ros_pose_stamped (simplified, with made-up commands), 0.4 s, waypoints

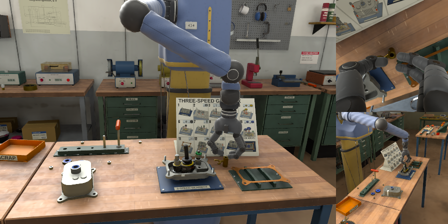R 720 42 53, 3 3 -100, 44 90 4, 18, tips 0 -21 157, 15 20 159, -15 20 159. Base. Camera 1659 -272 552, -95 6 -31, 6 100 2
pose: {position: {x: 0.7195, y: 0.0418, z: 0.0525}, orientation: {x: 0.225, y: 0.974, z: 0.017, w: 0.009}}
gripper: {position: 0.0182}
thumb: {thumb_x: 0.0000, thumb_y: -0.0209, thumb_z: 0.1571}
index: {index_x: 0.0152, index_y: 0.0198, index_z: 0.1590}
middle: {middle_x: -0.0152, middle_y: 0.0197, middle_z: 0.1589}
base: {forward: 0.0000, left: 0.0000, turn_left: 0.000}

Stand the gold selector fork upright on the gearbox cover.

pose: {position: {x: 0.7202, y: 0.0408, z: 0.0410}, orientation: {x: 0.226, y: 0.974, z: 0.017, w: 0.009}}
gripper: {position: 0.0200}
thumb: {thumb_x: 0.0000, thumb_y: -0.0219, thumb_z: 0.1581}
index: {index_x: 0.0152, index_y: 0.0207, index_z: 0.1600}
middle: {middle_x: -0.0152, middle_y: 0.0206, middle_z: 0.1599}
